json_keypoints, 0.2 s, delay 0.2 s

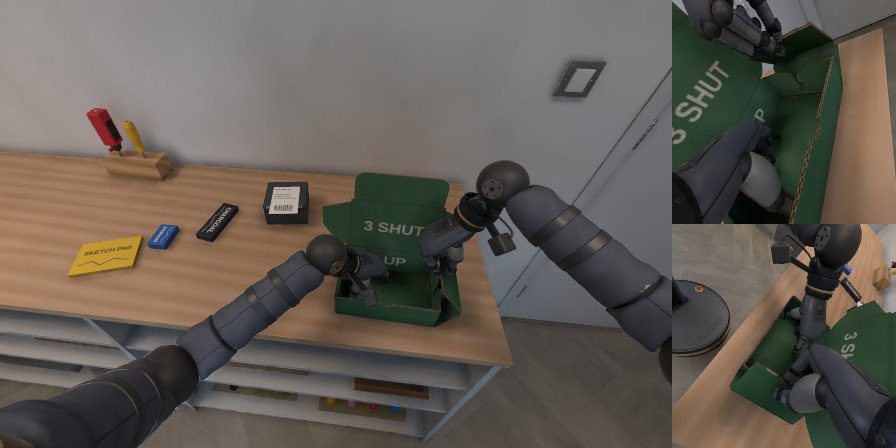R 531 -136 116, 1 -33 -95, -1 95 -33, 0, tips 15 39 125, 16 53 126, 6 45 63, -10 42 56, -22 42 51. L 524 11 12, 0 0 -100, -72 69 0, 72, tips 15 12 123, 15 -106 123, 7 -43 74, -10 -40 66, -21 -39 60. Base. Camera 126 15 622, 70 13 -70, 18 -98 0
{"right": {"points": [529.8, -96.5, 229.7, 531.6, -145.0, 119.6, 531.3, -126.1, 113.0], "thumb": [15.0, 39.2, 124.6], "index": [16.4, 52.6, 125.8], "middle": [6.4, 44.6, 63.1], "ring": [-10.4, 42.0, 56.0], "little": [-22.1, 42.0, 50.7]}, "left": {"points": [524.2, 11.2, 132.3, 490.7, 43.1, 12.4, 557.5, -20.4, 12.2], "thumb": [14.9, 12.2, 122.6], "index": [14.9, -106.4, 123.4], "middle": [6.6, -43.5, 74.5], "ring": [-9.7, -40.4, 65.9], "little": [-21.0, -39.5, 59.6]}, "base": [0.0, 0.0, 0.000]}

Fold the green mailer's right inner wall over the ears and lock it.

{"right": {"points": [533.2, -127.6, 233.6, 534.3, -166.4, 119.6, 533.8, -147.0, 114.7], "thumb": [15.0, 36.9, 124.6], "index": [16.4, 54.3, 125.8], "middle": [6.4, 44.7, 63.1], "ring": [-10.7, 42.2, 55.9], "little": [-21.7, 42.0, 50.6]}, "left": {"points": [524.3, 11.7, 121.5, 495.9, 37.9, 1.5, 551.7, -15.3, 1.4], "thumb": [17.1, 7.7, 123.6], "index": [16.4, -104.0, 124.4], "middle": [6.6, -43.5, 74.6], "ring": [-9.8, -40.2, 65.8], "little": [-20.7, -39.5, 59.7]}}
